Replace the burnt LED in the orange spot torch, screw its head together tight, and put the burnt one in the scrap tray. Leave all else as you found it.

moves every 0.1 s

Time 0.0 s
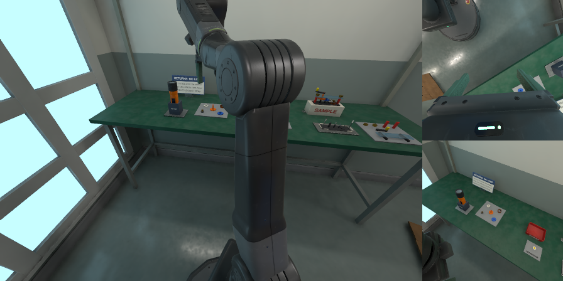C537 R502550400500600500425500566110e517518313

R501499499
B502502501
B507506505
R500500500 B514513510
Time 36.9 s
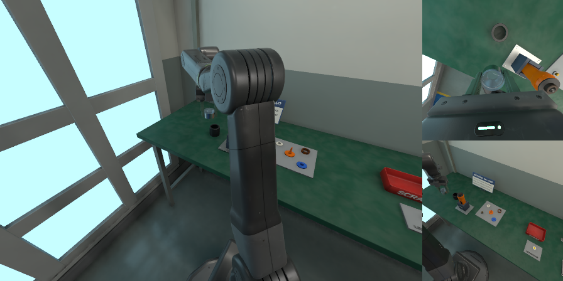C537 R496589412500600500600500504047e514521320

R477544505
R484548503500498500500
R490549502500497500500
R494549501500496500500
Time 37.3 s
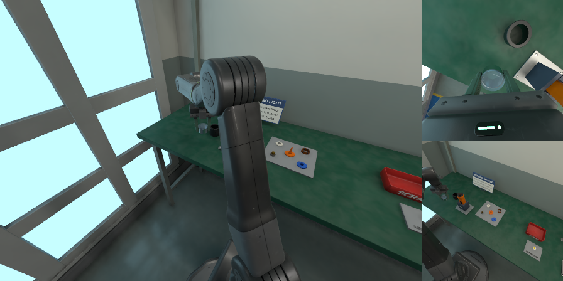C537 R490611414500600499600500508047e509525326

R497546500
R499535499501497500500
R500524499501497501500
R500515499500497500500
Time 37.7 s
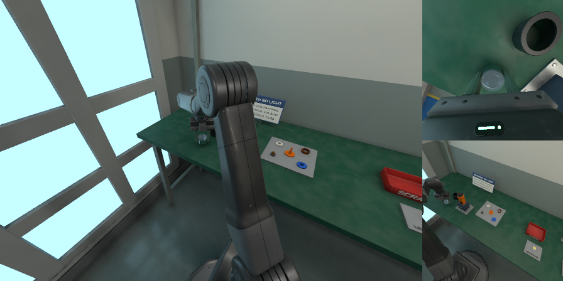C537 R489626414500600500599500513047e507528331

R501509499500497500515
hold
R501500499
hold
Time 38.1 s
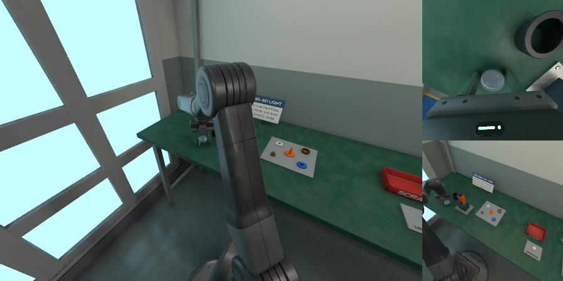C537 R489627414500600500599500515062e507529332

hold
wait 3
R500490499500501500500
R500478499500503500500
R501466499500503500500
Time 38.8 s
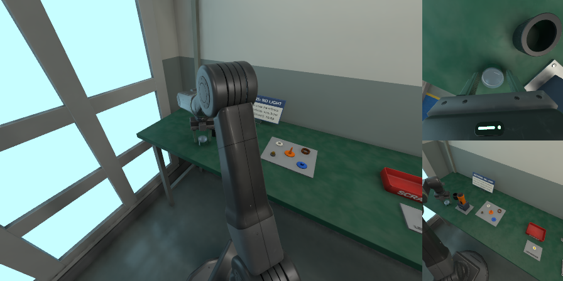C537 R489623414500600500599500513062e507528330

R502457499500503500480
R504451498500504500500
R507450497500504500500
R511451496500503500500
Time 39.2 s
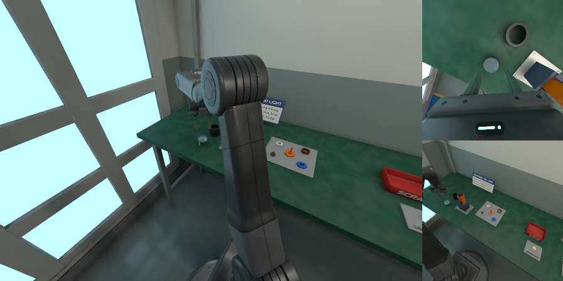C537 R491603413500600500600500507042e510524325

R516452496500503500500
R523455494500503500500
R528460492500503500500
R535467490500503500500
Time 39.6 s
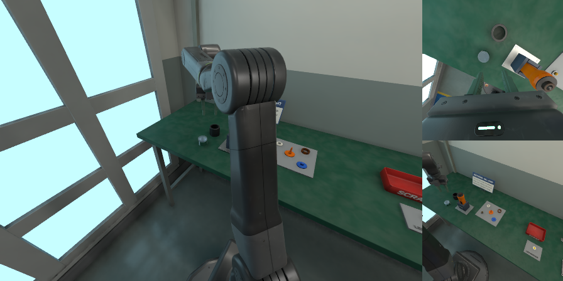C537 R500583411500600500600500503042e515521319

R541473489500503500500
R545481488500503500500
R546489488500504500500
R544497488499504499500
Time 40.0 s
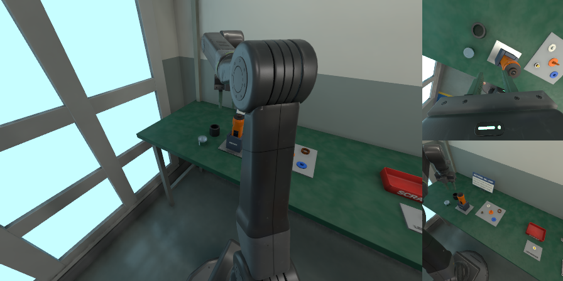C537 R519575406499600500600501498042e522517313

R538503490499503499500
R524509493500503500500
R511511496500503500500
R503507499
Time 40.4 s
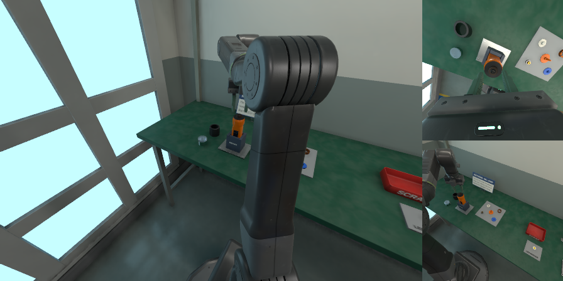C537 R530578403499600500600501493042e526516311

hold
R500499499
hold
R500500499
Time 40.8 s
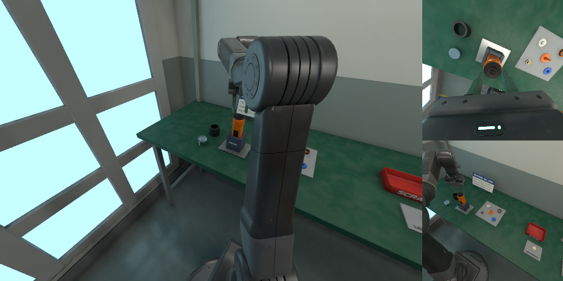C537 R530578403500600499600500493042e526517311

R500505499
R500510499
R501511499
R501509499
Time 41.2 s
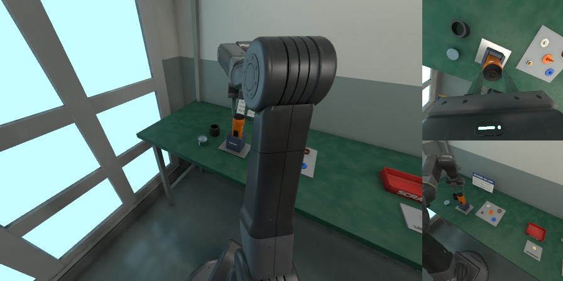C537 R530583403500600499600500493042e526517311

hold
hold
R500499499501500500478
hold
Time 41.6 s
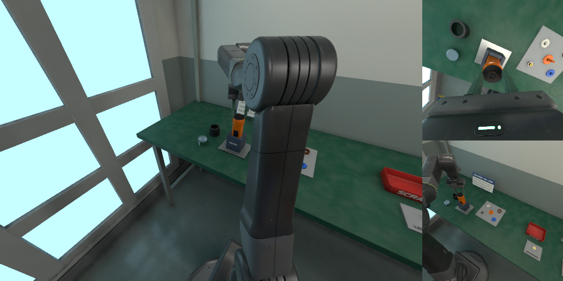C537 R530583403500600500600500493042e526517311

hold
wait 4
R501500499500500500496
hold
hold
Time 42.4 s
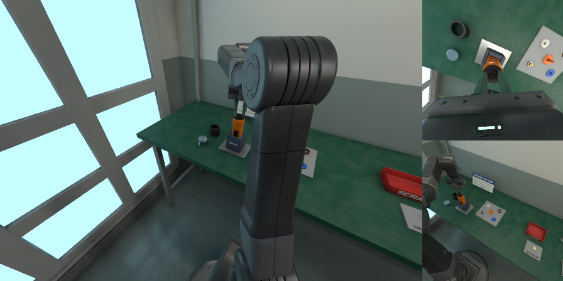C537 R530583404500600500600500493023e526517311

R501492499500504500500
R503482498500508500500
R512473494500509500500
R523470489500509500500
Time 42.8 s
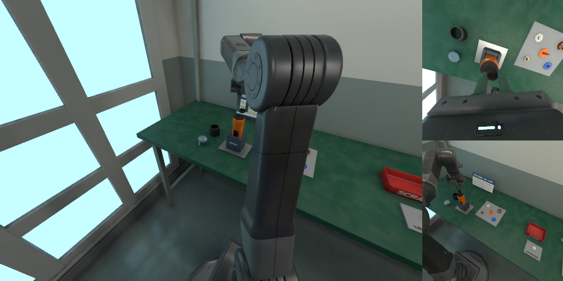C537 R534575402500600500598500482023e526516310

R536474484500509500500
R544482482500509500500
R548490481500509500500
R549495479500509499500
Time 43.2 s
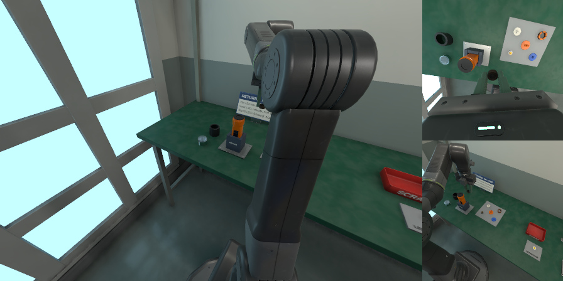C537 R553568394499600500595501468023e531515305

R549498479500509499500
R549499480500509500500
R549500480499509500500
R549501480499509499500
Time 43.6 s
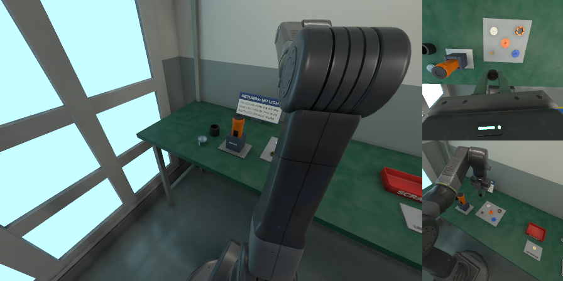C537 R575568385499600500589501455023e536514302

R549501480500509499500
R549501480500510499500
R549502480500512499500
R549503480500513500500
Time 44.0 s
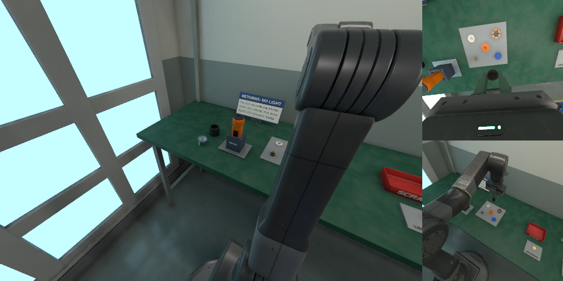C537 R597569377500600500580500441023e541514302

R548503480500512500500
R548504480500512499500
R548505480500512499500
R548505480500512499500
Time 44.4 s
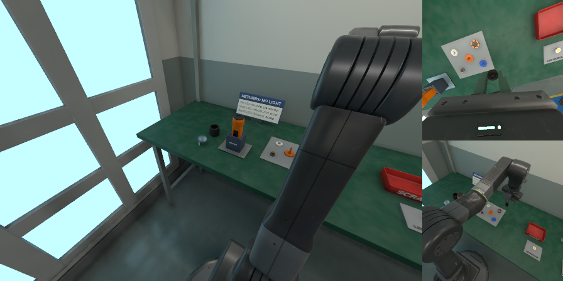C537 R618571368500600500568501427023e550516304

R548507480499511500500
R548508480500511500500
R547509481500510499500
R547510481500510499500
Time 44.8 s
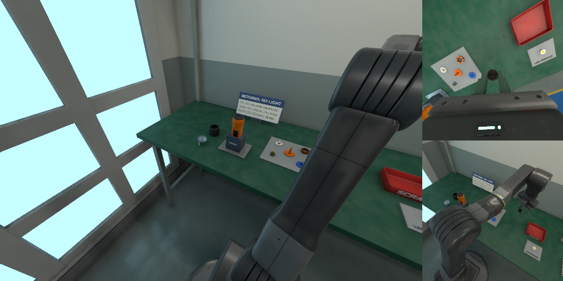C537 R639575360500600500555500417023e561520308

R546512481500510499500
R546514480500509500500
R545516481500508500500
R544519482500508499500
